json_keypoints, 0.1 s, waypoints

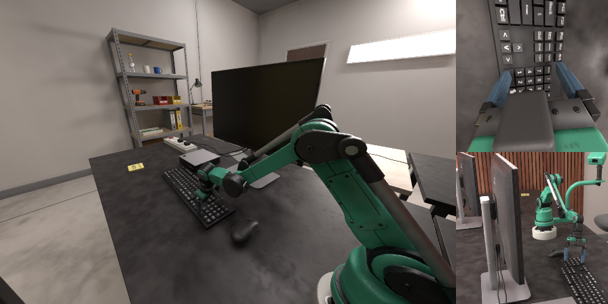R 439 15 51, 36 -23 -90, 7 -96 28, 76. Camera 66 275 424, 66 -65 -38, -70 -72 0
{"arm": {"points": [395.9, 42.7, 160.1, 435.1, 60.7, 38.2, 442.2, -31.3, 64.8]}}

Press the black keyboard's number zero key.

{"arm": {"points": [395.9, 42.9, 167.4, 434.9, 61.0, 45.5, 442.1, -31.0, 72.0]}}
